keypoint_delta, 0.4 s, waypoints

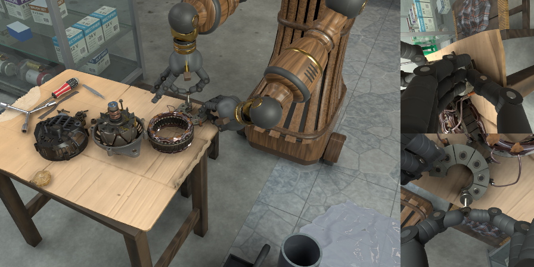R -51 684 915, 0 100 0, -99 0 -16, 7, tips 0 -14 128, 23 97 134, 0 10 130, -23 97 134. L 14 716 856, -55 54 64, 34 84 -42, 0, tips 0 8 144, 23 -5 146, 0 -7 147, -23 -8 147. Camera 1242, -1 68 74, 100 2 0

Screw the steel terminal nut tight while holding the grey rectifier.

R501501500489499483510499515t500503499i500494505m500496498r500493506 L500500500502501500501501500t500498499i500500500m500503498r500504499
